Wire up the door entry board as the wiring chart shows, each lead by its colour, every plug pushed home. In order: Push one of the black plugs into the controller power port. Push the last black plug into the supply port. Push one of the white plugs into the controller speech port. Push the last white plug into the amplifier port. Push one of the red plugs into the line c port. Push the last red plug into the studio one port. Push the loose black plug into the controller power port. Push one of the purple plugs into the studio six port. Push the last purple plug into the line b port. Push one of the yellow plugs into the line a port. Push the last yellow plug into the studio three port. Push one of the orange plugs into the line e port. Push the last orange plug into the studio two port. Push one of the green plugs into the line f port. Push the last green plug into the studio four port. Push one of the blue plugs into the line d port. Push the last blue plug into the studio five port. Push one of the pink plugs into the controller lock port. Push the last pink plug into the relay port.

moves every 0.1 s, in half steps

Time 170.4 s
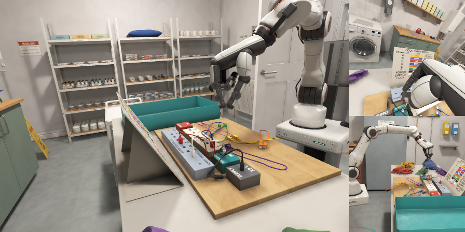C517 R538528385487597480406495534000t521555676i523577678m509562602r486557591l470556582e649473468

R489544496515526492500m500500503r500500503l500500503
R487548496517530493500t500495500i499505500m500500501
R488546498516530495500
R490544499514526494500
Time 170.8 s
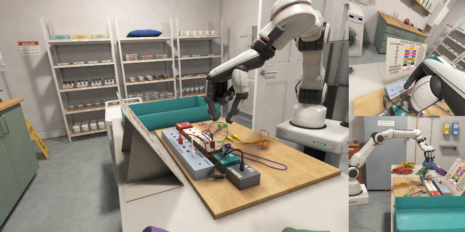C517 R535540385490599495416495554008t521545676i522587678m509562605r486557594l470556585e640484455

R492538498514522494500
R492536498512520495500
R494536498509518497500
R497538503507512496500t500501500
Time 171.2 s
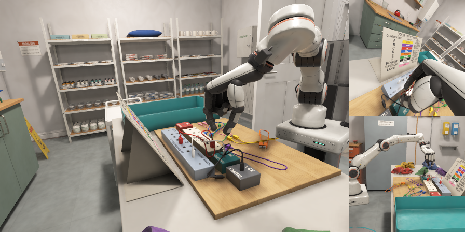C517 R534548384493600503425493566008t521545676i522587678m509562605r486557594l470556585e632499444

R499544502505510497500
R499548504502508499500
R499552502501504498500
R499548502500502500500
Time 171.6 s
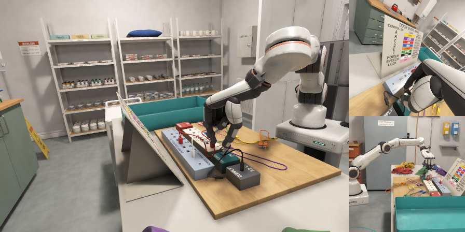C517 R533559384495600505428493569007t521546676i522587678m509562605r486557594l470556585e630505441

R501542502500502500500
R503530503500502500500
R501518504
R501506502
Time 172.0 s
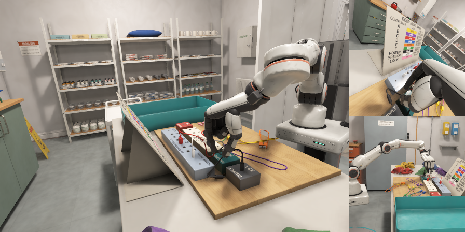C517 R533565384495600506429492570007t521546676i522587678m509562605r486557594l470556585e630505441

hold
R501498502
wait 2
R499504502
R499510502
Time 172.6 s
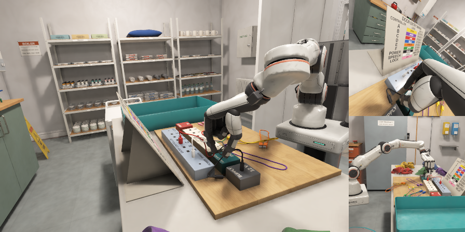C517 R533565384495600506429492570007t521546676i522587678m509562605r486557594l470556585e630505441

R499518502498502499500
R499520504
R501520504
R501516502
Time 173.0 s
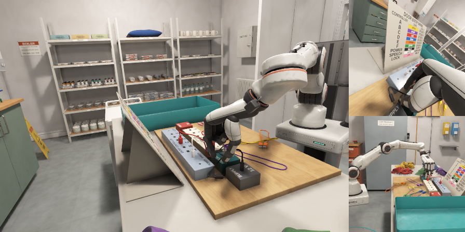C517 R533571384495600505429493570007t521546676i522587678m509562605r486557594l470556585e630506441

R500512500
R499508502
hold
hold
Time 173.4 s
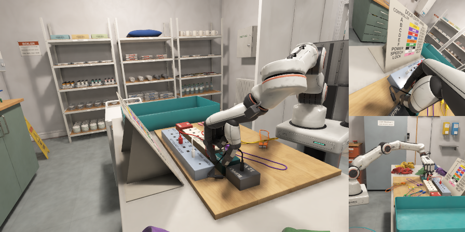C517 R533573384495600505429493570007t521546676i522587678m509562605r486557594l470556585e629506441

R501498502
Rt500503500i500497500
Rt500504500i500496500
Rt500504500i500495500
Rt500504500i501495500
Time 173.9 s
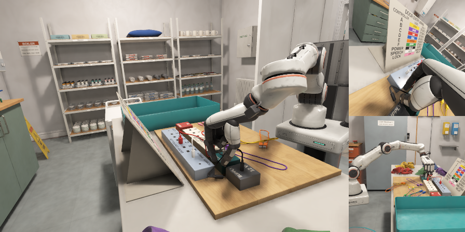C517 R533573384495600505429493570002t521549676i522584678m509562605r486557594l470556585e630506441

Rt500504500i501495500
Rt500504500i501495500
Rt500504500i500495500
Rt500504500i501495500
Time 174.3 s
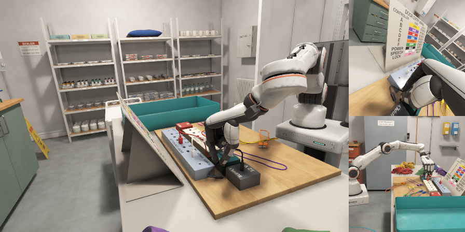C517 R533573384495600505429493570000t522554676i523577679m509562605r486557594l470556585e630506441

Rt500504500i501495499
Rt500504500i501494499
R501496502t499505500
R501488502t499506500
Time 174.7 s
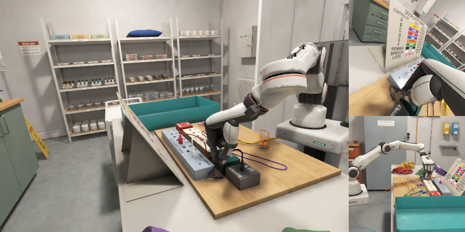C517 R533573384495600505429493570000t522556677i524574679m509562605r486557594l470556585e630506441

R501478502498498501500t500507499
R503468503t501508497i501492497l501500499
R503462503498498501500t502517493i503481493m500500496r500501497l501500497
R504464501497496503500t503528489i505471488m500499495r500500496l501500496
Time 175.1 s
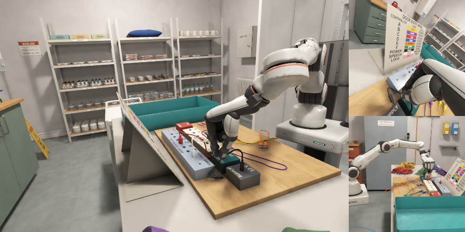C517 R533567384494600504428493570000t521559677i524574679m509562604r486557593l470556583e631503442

R504466501t502518493i503483493m500500495r500500496l501501496
R505474504t501508497i501492497m500500495r500500496l501501496
R503482503t501503498i501497499m500500496r500500496l501501497
R501492502500498500500t501502498i501497499m500500496r500501496l500501497
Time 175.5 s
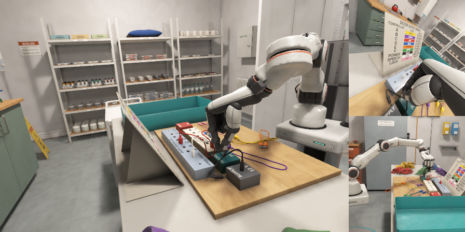C517 R534561384493600503428493569000t521559677i523575679m509561598r486557588l470557579e632500443

Ri501497499m500501497
Rm500501499r499502499
Rt500504499m500501501l500500501
Rt500503499i500498499l501500501
Rt500498499i500503500m500500504r500500503l501499502
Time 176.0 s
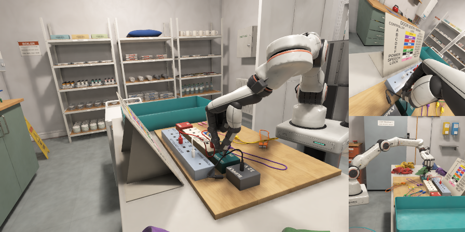C517 R534561384493600503427493568000t521557676i524575678m509563596r486559585l470558577e632500443

Rt500490500i499511501m500499507l500499502
Rt500486500i498515500m500500508r500500503l500499502
Rt500489501i498511500m500500506r500500503l500499502
Rr500500503l500500502
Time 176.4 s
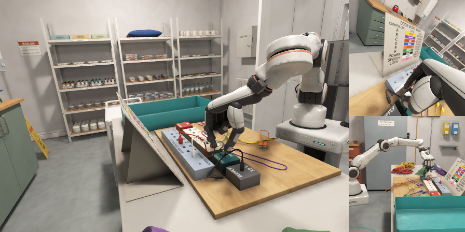C517 R534561384493600503427493568010t521544676i522589678m509562605r486558590l469556580e632500443

R501498504500502500500t500499500r500500503l500500502
R501504504500508500500t500501500r500500503l501500502
R503512505501516498500r500499502l501500502
R504518507503520497500r500499502l501500502
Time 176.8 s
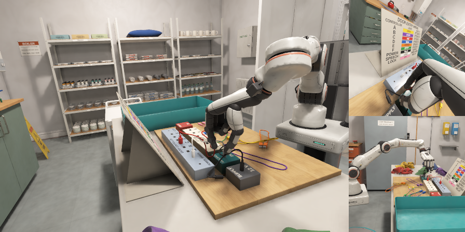C517 R534562384493600503432493573010t521544676i522589679m509562605r486558593l470556583e631503442

R504522507503518497500l500499502
R503526505502510499500
R501528504502504499500t500501500
R503528503500502500500l501500500
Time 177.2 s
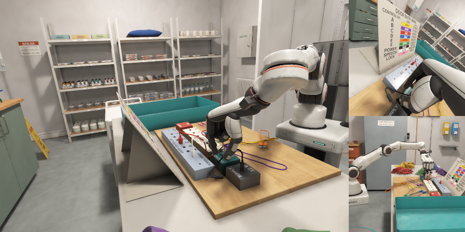C517 R535569385495600506438492578009t521545676i522589679m509562605r486557594l469555585e628511439

R501526502
R501518502
R501512502
R501506502
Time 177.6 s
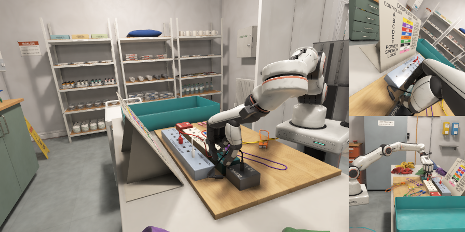C517 R535573385495600506438492578009t521545676i522589679m509562605r486557594l470555585e628510439

hold
hold
Rt500502500i500497500
Rt500503500i500496500
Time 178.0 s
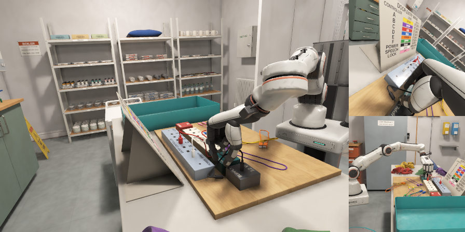C517 R535573385495600505438493578008t521546676i522589679m509562605r486557594l470555585e628510439

Rt500503500i500495500
Rt500503500i500496500
Rt500503500i501496500
Rt500503500i501495500
